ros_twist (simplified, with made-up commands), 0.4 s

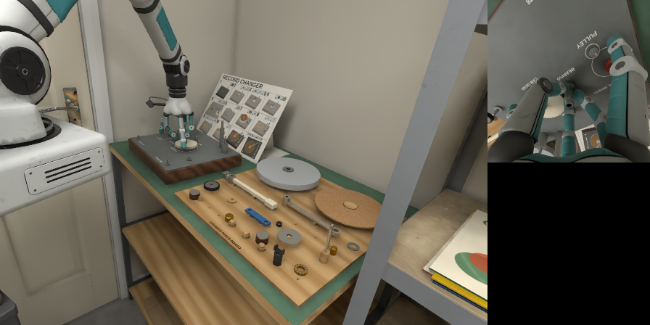R 621 139 73, 2 -1 -100, 93 -37 2, 12, tips 0 -13 146, 89 -29 145, 9 12 147, -8 12 146, -100 -33 140. Base. Camera -137 -542 436, 81 43 -41, 50 -86 8

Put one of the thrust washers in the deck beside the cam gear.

twist: {linear: {x: 0.000, y: 0.000, z: -0.001}, angular: {x: 0.00, y: 0.00, z: 0.00}}
gripper: {position: 0.029}
thumb: {thumb_x: 0.000, thumb_y: -0.040, thumb_z: 0.013}
index: {index_x: 0.049, index_y: -0.017, index_z: -0.035}
middle: {middle_x: 0.020, middle_y: 0.026, middle_z: 0.010}
ring: {ring_x: -0.020, ring_y: 0.026, ring_z: 0.009}
little: {little_x: -0.020, little_y: -0.006, little_z: -0.016}
cmd_vel: {linear: {x: 0.000, y: 0.000}, angular: {z: 0.000}}
